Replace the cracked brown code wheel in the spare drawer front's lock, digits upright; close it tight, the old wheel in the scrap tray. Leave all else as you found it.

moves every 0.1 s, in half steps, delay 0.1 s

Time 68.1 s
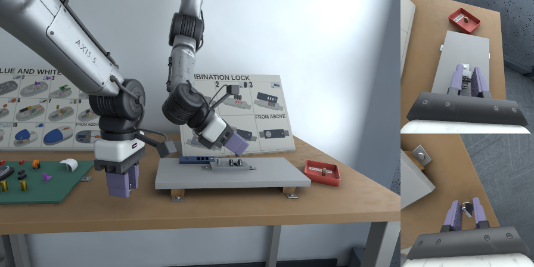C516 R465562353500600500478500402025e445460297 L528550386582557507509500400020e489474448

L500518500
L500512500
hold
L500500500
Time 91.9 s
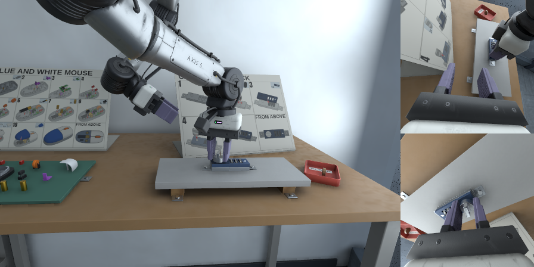C516 R514555386500600500407500538026e460473336 L484534410582557507508500400048e465461471

R498500497500612500500
R498500497500612500500e464508542
R496500498500610500500
R496500498500610500500
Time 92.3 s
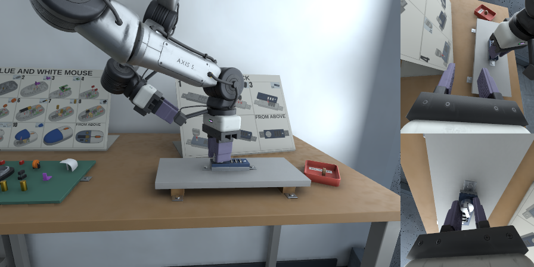C516 R515555385501600500465500594026e451475345 L484534410582557507508500400048e465461471

R496500498501610502500
R496500498501610502500
R496500498501610502500e479496556
R497500499500610500500
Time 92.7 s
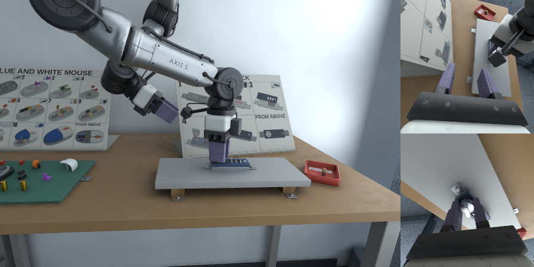C516 R515555385500600500554500584026e444475360 L484534410582557507508500400048e465461471

R497500499500612500500
R497500499500612500500e490490550
R497500499500610500500e495494524
R498500501500610500500e498498508
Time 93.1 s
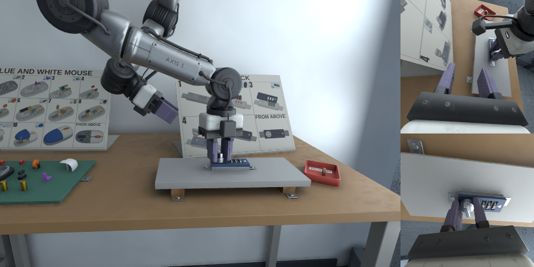C516 R514556385500600500598500517026e442473370 L484534410582557507508500400048e465461471

R498500501502610499500e499500503
R498500501502610499500e500500500
R498500501500612500500e501500502
R500500500500612500500e500500504
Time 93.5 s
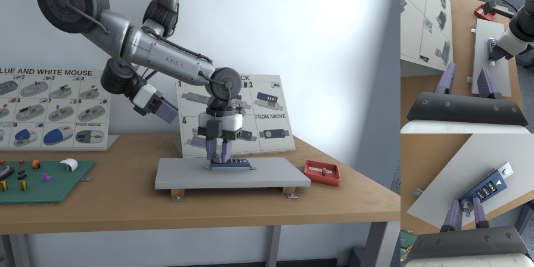C516 R514556385500600500586500448026e442473370 L484534410582557507508500400048e465461471

R500500500500608500500e501500502
R500500500500574500500e502500496
hold
hold
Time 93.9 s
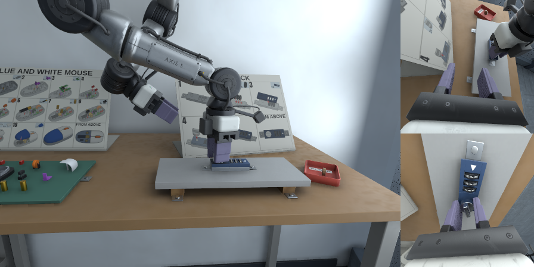C516 R514556385500600500537500407026e442473371 L484534410582557507508500400048e465461471

R502500499500500500500
hold
R499500498
hold
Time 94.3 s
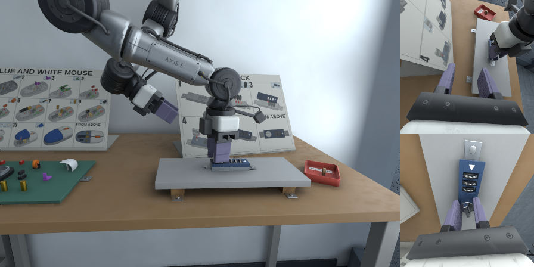C516 R514556385500600500536500407026e442473371 L484534410582557507508500400048e465461471

hold
hold
R499500498500498500510
R499500498500498500509
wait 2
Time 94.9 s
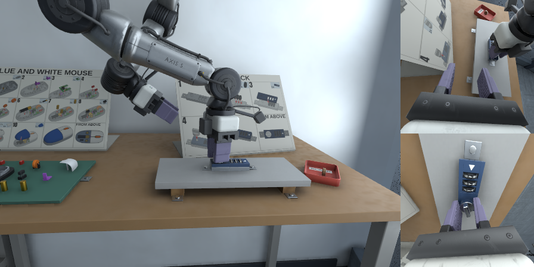C516 R513556384500600500537500407035e442473371 L484534410582558507508500400048e465461471

hold
R505498504502472499500
R504500502502428499500
R502500499500400500500e512510442
